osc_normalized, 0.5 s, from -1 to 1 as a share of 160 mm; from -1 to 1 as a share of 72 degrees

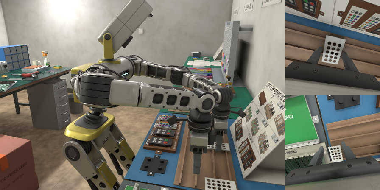R 479 -295 885, 0 0 -100, -10 99 0, 56. L 541 -44 828, 0 0 -100, 10 -100 0, 64. Base. Camera 518 -908 1300, -32 90 -30, 94 33 -1

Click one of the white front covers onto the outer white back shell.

[0.000, 0.000, 0.000, 0.000, 0.000, 0.000, -0.01, 0.000, 0.000, -0.011, 0.000, 0.000, 0.000, 0.05, 0.000, 0.000, 0.000]
